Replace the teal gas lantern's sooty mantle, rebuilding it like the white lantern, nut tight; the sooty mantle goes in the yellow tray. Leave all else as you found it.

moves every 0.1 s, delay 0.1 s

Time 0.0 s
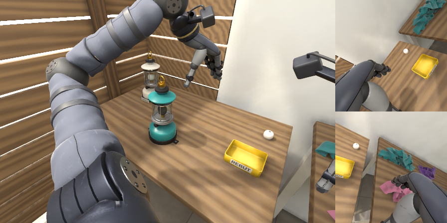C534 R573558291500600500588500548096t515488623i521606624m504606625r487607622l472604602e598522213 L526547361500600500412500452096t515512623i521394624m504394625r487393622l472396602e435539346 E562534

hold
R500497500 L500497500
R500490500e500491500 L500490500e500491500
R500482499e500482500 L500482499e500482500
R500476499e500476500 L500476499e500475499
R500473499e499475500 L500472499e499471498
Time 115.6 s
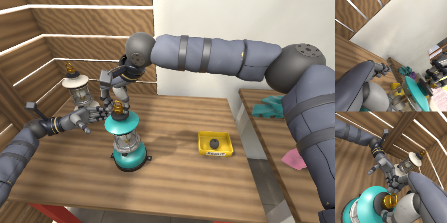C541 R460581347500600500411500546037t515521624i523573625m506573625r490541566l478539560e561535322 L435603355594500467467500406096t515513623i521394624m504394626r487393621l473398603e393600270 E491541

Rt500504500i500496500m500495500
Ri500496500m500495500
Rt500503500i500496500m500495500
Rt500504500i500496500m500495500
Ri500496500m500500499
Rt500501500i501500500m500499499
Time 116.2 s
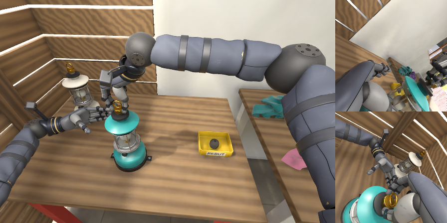C541 R460581347500600500411500546025t515526624i523566625m506566626r490541566l478539560e561535322 L435603355594500467467500406096t515513623i521394624m504394626r487393621l473398603e394600270 E491541

Rt501514496i499494498m500493497r500500499l501500499
Rt502525492i498489497m499487496r500500497l501500497
Rt502521493i498490497m499489496
R500499500500502500500t502524492i498489497m500488496r500500497l501500497
R500499500500510500500r500500497e497490498
R500499500500521500500l500500498
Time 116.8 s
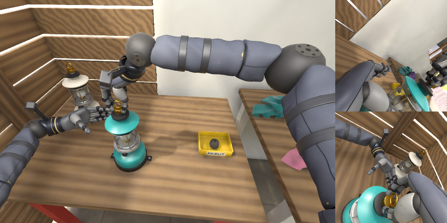C541 R460581346500600500412500547022t515528624i523564625m506564625r490540562l479539557e561535322 L435603355594500467467500406096t515513623i521394624m504394626r487393621l473398603e394600270 E491541

R500499499500532500500r499500497l500500498
R500499499500541499500
R500499499500545499500r500501497l500501498e470476492
R500499499500546500500t503527490i498487496m499487495l500501498
R500499499500546500500t503529489i498486495m499486494r500501498l500501498
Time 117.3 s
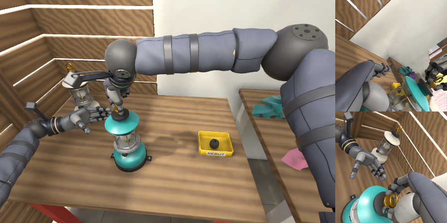C541 R460581346500600500453500588022t515528624i523565625m506564625r490540559l479540553e553525319 L435603355594500467467500406096t515513623i521394624m504394626r487393621l473398603e394600270 E491541

R501499500500545500500t504530488m499485493r499501499e458490490
R501499500500545500500t504531487i498485494m500484493l500501499
R501498499500544500500t504525491i498489496m500488495r500501499e461516497
R501498499499537500500t504523492i498490497m500489496r500501499e468525501
R501499499499528500500t506526490i498487496m500487494r500501499
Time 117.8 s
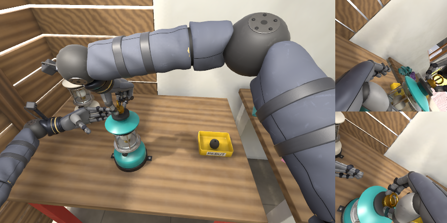C541 R460581347500600501533499595021t513529624i524564625m506564625r490542556l478541551e533524315 L436603355594500467467500406096t515513623i521394624m504394626r487393621l473398603e394600270 E491541

R501499499500516500500t507529488i498485495m500485493
Rt508532486i497484494m500484492
hold
Rt509532486
Rm499484493
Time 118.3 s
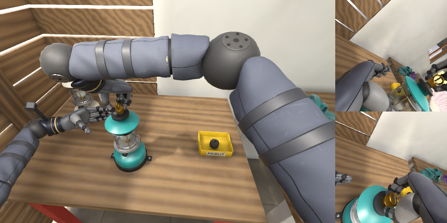C541 R460581346500600501556500583020t512529623i524564625m507564625r490543556l478542551e526528314 L435603355594500467467500406096t515513623i521394624m504394626r487393621l473398603e394600270 E491541

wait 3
R500497500
hold
Rt510532486
hold
hold
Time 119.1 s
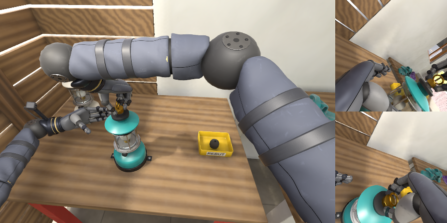C541 R460581346500600500556500583020t513529624i523564625m506564625r490543556l478542551e526528314 L435603355594500467467500406096t515513623i521394624m504394626r487393621l473398603e394600270 E491541

Rt505517495i499491498m499492497
Rt499500500i500499500m500500501
Rt500499500i500501500m500501500
Rt500498500i500503500m501503500
Rt501498500i500504500m500503499
Rt501493500i500508500m500508499r500499502l500499501
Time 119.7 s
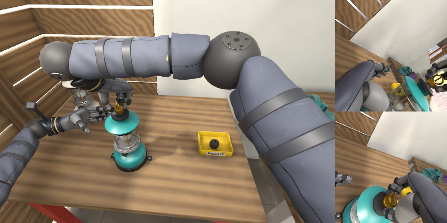C541 R460581347500600501556500583026t512526624i524567625m506566626r490543556l478542551e526528314 L435603355594500467467500406096t515513623i521394624m504394626r487393621l473398603e394600270 E491541

Rt502485500i500516500m500515499r500497503l500499503
Rt502485500m500515500r500498506
Rr500499504l501499506
Rt501496500
Rr500500502l500500503
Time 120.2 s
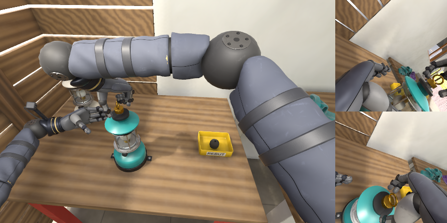C541 R460581346500600500556500583058t514510624i524583625m506583625r490540561l478540555e526528314 L435603355594500467467500406096t515513623i521394624m504394626r487393621l473398603e394600270 E491541

Rr500500502l500500502
R500496500r500500502 L498498500
R500490500r500500502 L495495501
R500480500r500500502l501499501 L490489503
R501470500r500500502 L485483505
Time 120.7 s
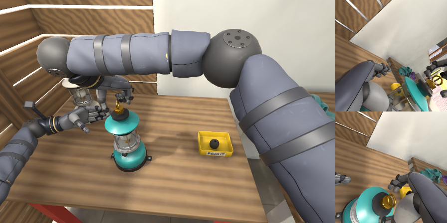C541 R460578346500600500556500583060t515509624i524584625m506584625r490540564l478540559e526527314 L434601355594500467467500406096t515513623i521394624m504394626r487393621l473398603e393599270 E491541

R503465498 L482479507
R506467495500497500500 L481479507
R514473490500494500500 L483481506
R523480484500489500500e533480501 L488486504
R531483478500486500500e544472497 L494492502
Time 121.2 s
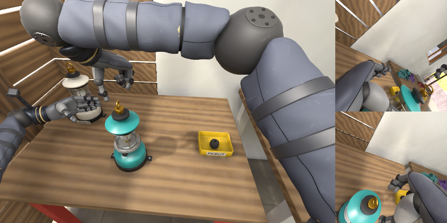C541 R464562344500600500551500586060t515509624i524584625m506584625r490540566l479539560e530520312 L425592359594500467467500406096t515513623i521394624m504394626r487393621l473398603e393592275 E491541

R537484474500483500500e552466491 L498496501
R538485472499482499500e553473490
R537486473499483499500e550486493
R529489479499486500500e541495495
R519493486499491500500
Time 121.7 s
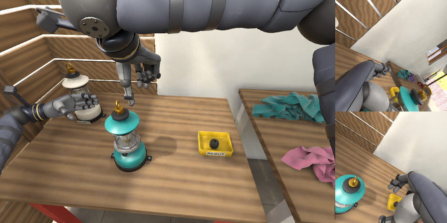C541 R483554330500600501523499597060t515509624i524584625m506584625r490540566l479539560e555507309 L423590359594500467467500406096t515513623i521394624m504394626r487393621l473398603e392590277 E491541

R510496492499495499500
hold
hold
R500500500500500500500
hold
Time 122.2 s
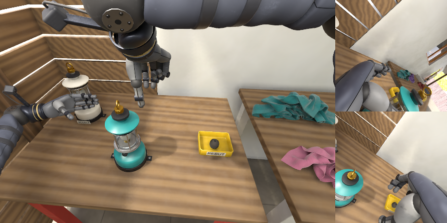C541 R486553327500600500516500599060t515509624i524584625m506584625r490540566l479539560e563506308 L423590359594500467467500406096t515513623i521394624m504394626r487393621l473398603e392590276 E491541

hold
hold
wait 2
R500501501
L500500501
R500501500
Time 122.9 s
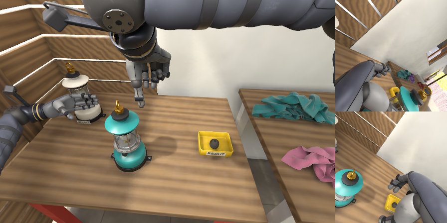C541 R486553328500600500516500599060t515509624i524584625m506584625r490540566l479539560e563506308 L423590359594500467467500406096t515513623i521394624m504394626r487393621l473398603e392590276 E491541

hold
hold
hold
hold
hold
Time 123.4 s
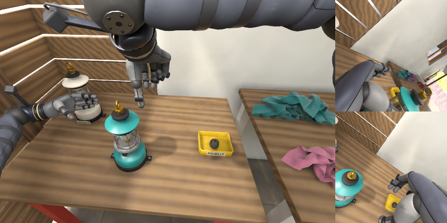C541 R486553328500600500516500599060t515509624i524584625m506584625r490540566l479539560e563506308 L423590359594500467467500406096t515513623i521394624m504394626r487393621l473398603e393590277 E491541

hold
hold
hold
hold
hold
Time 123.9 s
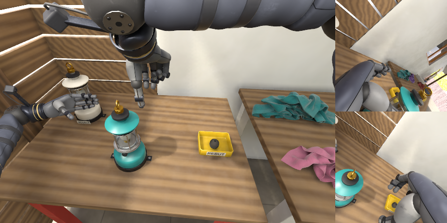C541 R486553328500600500516500599060t515509624i524584625m506584625r490540566l479539560e563506308 L423590359594500467467500406096t515513623i521394624m504394626r487393621l473398603e392590277 E491541

done
